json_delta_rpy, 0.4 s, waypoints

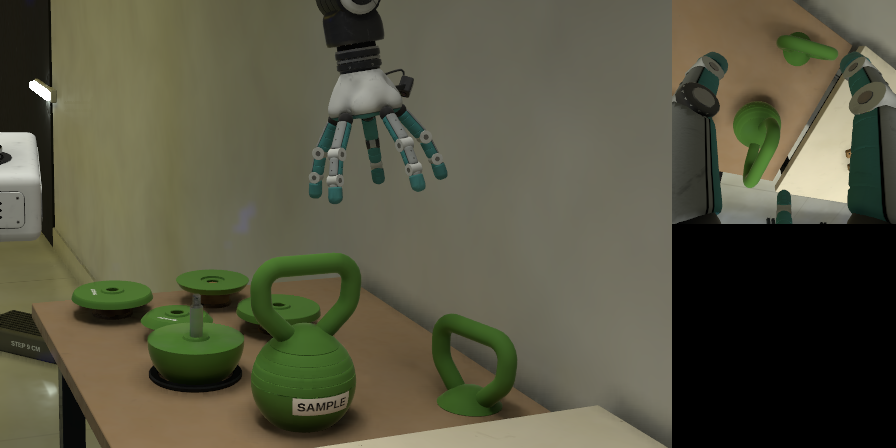R 604 -7 314, 16 -15 -98, -32 -94 9, 158, tips 0 -90 147, 85 -28 147, 53 73 147, -53 73 147, -85 -28 147. Base. Camera 148 -1409 605, 27 94 -23, 96 -27 4

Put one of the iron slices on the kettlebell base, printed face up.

{"arm": {"position": {"x": 2.9, "y": 146.9, "z": -39.9}, "rotation": {"roll": 4.3, "pitch": 3.6, "yaw": 2.9}}}
